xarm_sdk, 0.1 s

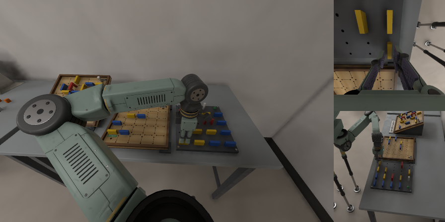R 547 -58 69, 0 0 -100, -100 0 0, 22. Base. Camera 239 5 495, 74 4 -67, 6 -100 0
arm.set_servo_cartesian([546.5, -58.0, 68.5, -179.8, -0.1, -89.9])
arm.set_gripper_position(157)
base.move(0.0, 0.0, 0.0)

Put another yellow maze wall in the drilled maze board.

arm.set_servo_cartesian([546.5, -58.0, 61.6, -179.9, -0.2, -89.8])
base.move(-0.1, -0.2, 0.0)
